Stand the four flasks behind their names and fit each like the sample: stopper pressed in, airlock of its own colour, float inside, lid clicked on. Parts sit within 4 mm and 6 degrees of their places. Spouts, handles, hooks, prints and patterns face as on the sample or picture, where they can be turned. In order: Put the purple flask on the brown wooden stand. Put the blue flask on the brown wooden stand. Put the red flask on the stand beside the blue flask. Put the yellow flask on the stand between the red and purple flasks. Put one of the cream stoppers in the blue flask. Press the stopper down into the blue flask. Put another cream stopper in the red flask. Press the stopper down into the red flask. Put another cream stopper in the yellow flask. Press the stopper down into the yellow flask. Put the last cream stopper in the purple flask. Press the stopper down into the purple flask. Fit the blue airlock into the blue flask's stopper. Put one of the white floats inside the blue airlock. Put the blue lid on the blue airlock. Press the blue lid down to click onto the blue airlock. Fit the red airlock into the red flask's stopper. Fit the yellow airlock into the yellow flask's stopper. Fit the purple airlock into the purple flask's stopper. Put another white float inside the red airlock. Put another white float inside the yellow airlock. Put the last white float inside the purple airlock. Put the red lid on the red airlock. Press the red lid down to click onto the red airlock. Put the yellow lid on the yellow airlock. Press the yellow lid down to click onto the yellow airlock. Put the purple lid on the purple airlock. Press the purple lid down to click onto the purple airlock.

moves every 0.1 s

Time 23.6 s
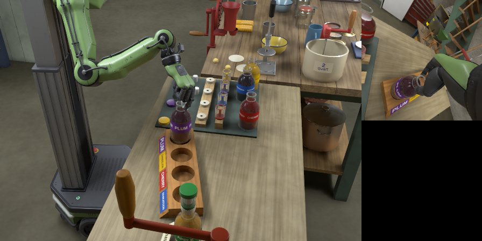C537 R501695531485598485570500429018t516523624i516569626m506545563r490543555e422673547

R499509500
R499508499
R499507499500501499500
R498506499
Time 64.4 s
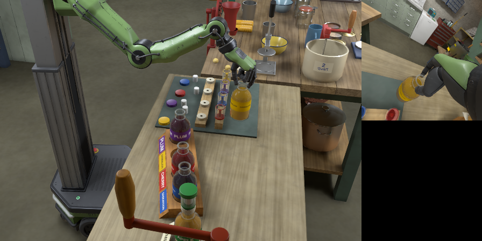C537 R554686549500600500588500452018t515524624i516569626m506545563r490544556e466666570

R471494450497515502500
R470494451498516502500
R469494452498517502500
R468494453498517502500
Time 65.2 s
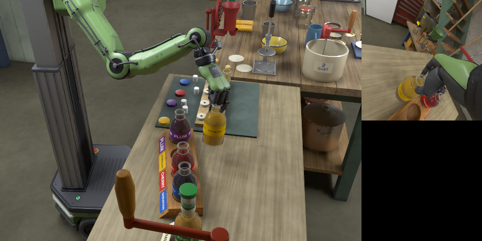C537 R527685512493600496554500416018t516524624i516569626m506545563r490544556e451665547

R458500481499519503500
R459503488499518503500
R461505494499517502500
R466506498499515502500
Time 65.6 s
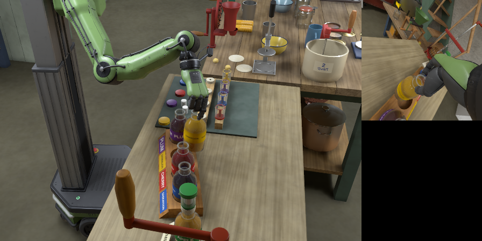C537 R511687507489599496530500405018t516524624i516569626m506545563r490544556e441667540

R473506500499513502500
R481505500500509501500
R488504500500506501500
R494503501
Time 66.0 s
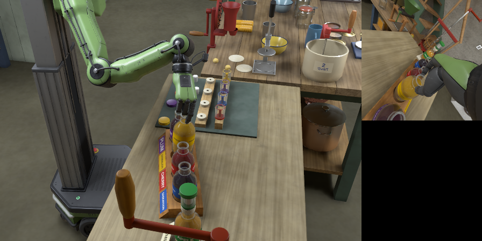C537 R504690507488599498518500402018t516524624i516569626m506545563r490544556e436668538

R498502501
R500501501
R500501501500499500500
hold
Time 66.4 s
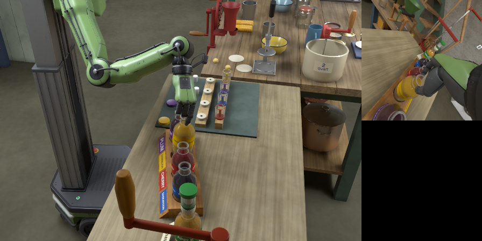C537 R504692507487599498518500402018t516524624i516569626m506545563r490544556e435669539

hold
hold
hold
hold
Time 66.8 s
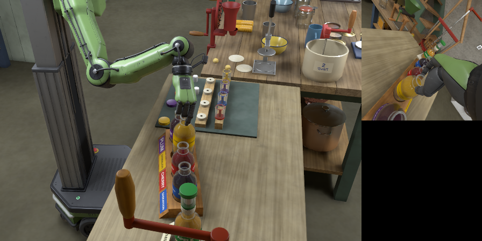C537 R504692507487599498519500402018t516524624i516569626m506545563r490544556e435669539

R499496502
hold
hold
hold
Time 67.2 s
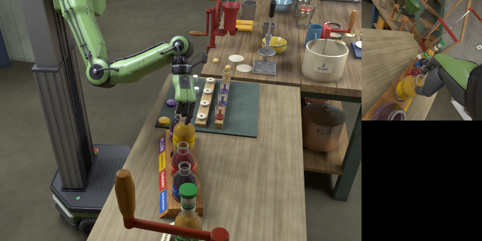C537 R504692507487599498519500402018t516524624i516569626m506545563r490544556e435669539

R499499501
R499500501t502520495
R498500500
R498500500500501500500
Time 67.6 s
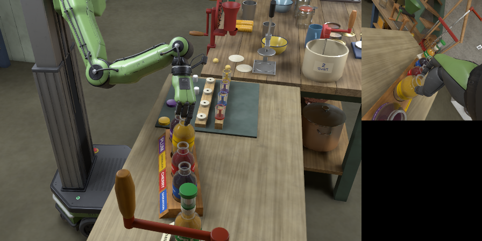C537 R503693507487599497519500402018t516524624i516569626m506545563r490544556e435669539

R498500500
R499501501
R499505501500499500500
R499510501500497501500
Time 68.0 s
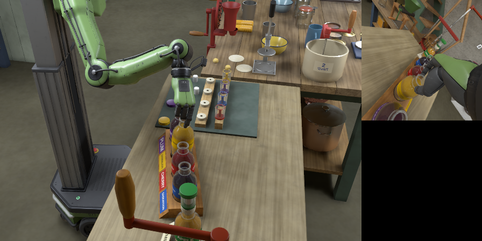C537 R503695507487599497519500402018t517524624i516569626m506545563r490544556e434669539

R499508501499493503500
R499504501499489505500
R499500501498487506500
R498501501498486506500
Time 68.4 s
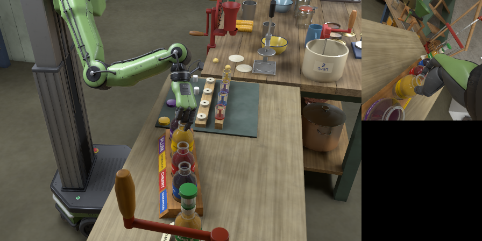C537 R502698507480598493534500406018t517524624i516569626m506545563r490544556e432671539

R498501502497485506500
R499501502497485506500
R499501502497485506500
R498501502497486506500
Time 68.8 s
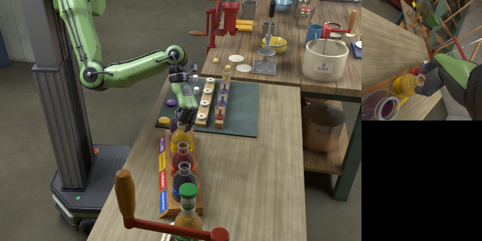C537 R501699507475596485552500414018t517524624i516569626m506545563r490544556e429672539

R498501502496486506500
R498501502496486505500
R499501501497491503500t499520495
R500500501
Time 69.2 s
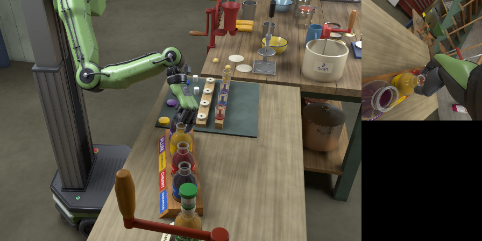C537 R501700507472593475567500425018t517524625i516569626m506545563r490544556e426673539

hold
R500498501500500500500
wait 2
R499499500500501500500
R498500498
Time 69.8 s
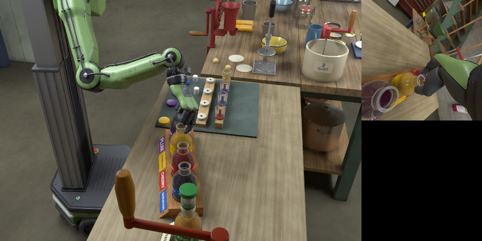C537 R501701506472593475566500425018t517524625i516569626m506545563r490544556e426673539

R498502499
R499504500t499515496i501485496
Rt500505499i500495499
Rt500499500i500501500
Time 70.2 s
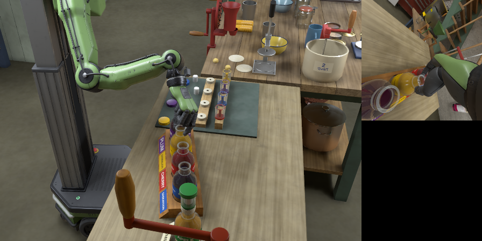C537 R500702506472593475566500425019t516524625i516570626m506545563r490544556e425673539

R500499500t501498500i501502500
R500496500t501497500i501503500
R500484501500503500500t501496500i501504500
R501473504500505499500t500495500i500504500m500499503r500499503
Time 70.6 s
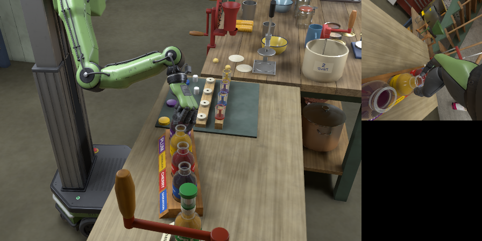C537 R500698506471593476564500423025t517520625i517574626m506545563r490543556e426672538

R506471517502503498500t499493500i499506500m500499506r500497506
R510477531504498496500t498495500m500500507r500497506
R513490542505493494500i499503500m500500506r500498506
R515503546506490494500m500500505r500500505
